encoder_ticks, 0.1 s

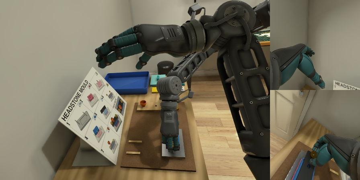R joints 46 41 -75 97 81 -50 -43, 447 -72 900, 0 0 -100, 6 100 0, 31, tips 15 24 125, 24 70 125, 6 70 125, -10 41 66. L joints 37 5 -48 121 -41 -95 81, 559 30 1296, 81 -15 -57, -52 -64 -57, 96, tips 15 12 123, 21 -106 124, 4 -106 125, -13 -107 122. Torso joints 559. Camera 465 371 1435, 18 -83 -53, -98 -14 -13
2573,2519,1200,3156,2964,1482,1558,31,15,24,125,24,70,125,6,70,125,-10,41,66,2468,2100,1505,3420,1580,972,2973,96,15,12,123,21,-106,124,4,-106,125,-13,-107,122,559

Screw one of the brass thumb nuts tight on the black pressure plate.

2618,2448,1193,3041,3110,1319,1232,31,15,24,125,24,70,125,6,70,125,-10,41,66,2469,2100,1505,3420,1582,972,2972,96,15,12,123,21,-106,124,4,-106,125,-13,-107,122,559
